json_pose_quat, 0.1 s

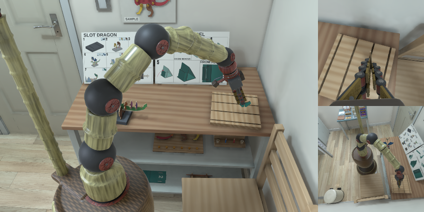R 714 -254 851, 28 -31 -91, -73 -69 0, 3. Base. Camera -315 -550 1691, 60 47 -65, 59 -81 -4
{"arm": {"position": [0.714, -0.254, 0.851], "rotation": [0.087, 0.897, -0.386, 0.196], "gripper": 0.003}, "base": [0.000, 0.000, 0.000]}

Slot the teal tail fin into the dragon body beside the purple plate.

{"arm": {"position": [0.696, -0.236, 0.864], "rotation": [0.061, 0.930, -0.317, 0.175], "gripper": 0.000}}
